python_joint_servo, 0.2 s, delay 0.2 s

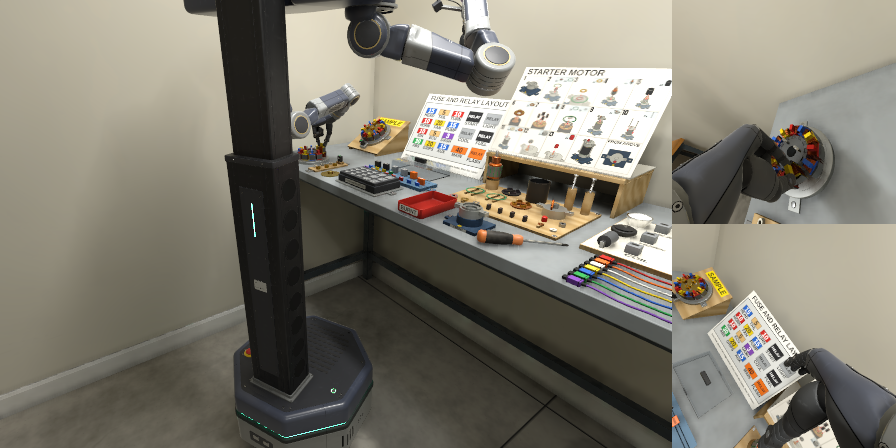R joints 73 77 -49 103 70 -98 17, 462 -373 1237, 0 0 -100, 100 0 0, 96, tips 15 -12 123, 21 106 124, 4 106 125, -13 107 122, -28 104 102. L joints -30 33 18 70 -51 -113 98, 487 193 940, -1 7 -100, 13 -99 -7, 3, tips 15 -34 125, 16 -58 126, 6 -45 63, -11 -43 56, -22 -41 51. Torso joints 700. Base. Camera -862 -655 1267, 79 46 -40, 50 -87 -1
right.servo_j([1.267, 1.346, -0.849, 1.797, 1.230, -1.706, 0.297])
right.gripper.move(0.096)
right.move_thumb(0.015, -0.012, 0.123)
right.move_index(0.021, 0.106, 0.124)
right.move_middle(0.004, 0.106, 0.125)
right.move_ring(-0.013, 0.107, 0.122)
right.move_little(-0.028, 0.104, 0.102)
left.servo_j([-0.531, 0.575, 0.306, 1.229, -0.893, -1.965, 1.710])
left.gripper.move(0.003)
left.move_thumb(0.015, -0.034, 0.125)
left.move_index(0.016, -0.058, 0.126)
left.move_middle(0.006, -0.045, 0.063)
left.move_ring(-0.011, -0.043, 0.056)
left.move_little(-0.022, -0.041, 0.051)
torso.move(0.700)
base.move(0.000, 0.000, 0.000)

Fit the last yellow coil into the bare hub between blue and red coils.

left.servo_j([-0.532, 0.571, 0.308, 1.215, -0.888, -1.953, 1.723])
left.gripper.move(0.000)
left.move_thumb(0.016, -0.043, 0.122)
left.move_index(0.018, -0.049, 0.123)
left.move_ring(-0.010, -0.043, 0.056)
left.move_little(-0.021, -0.041, 0.051)
